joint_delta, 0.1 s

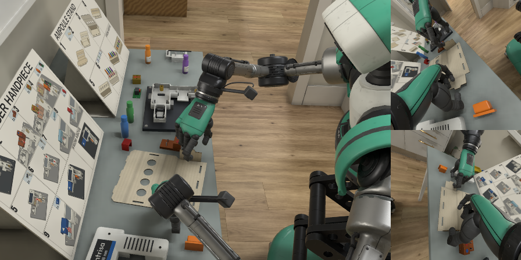R joints 79 21 -55 106 67 -83 -2, 496 63 66, -3 -4 -100, 30 95 -5, 34, tips 15 13 110, 15 81 111, 6 44 74, -10 40 66, -22 39 60. L joints 40 64 -16 113 94 -76 -44, 493 243 17, 1 -1 -100, -30 96 -1, 19, tips 17 -24 106, 16 -73 109, 6 -44 74, -10 -40 66, -21 -39 60. Torso joints 90. Base. Camera 345 774 723, 17 -76 -63, -96 -27 6

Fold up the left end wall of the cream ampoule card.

R506500480534459493601507t500493509i500506510m500500500r500500500l500500500 L427511542486556557436499t500500500i500503498m500500500r500500500l500500500 B500500500
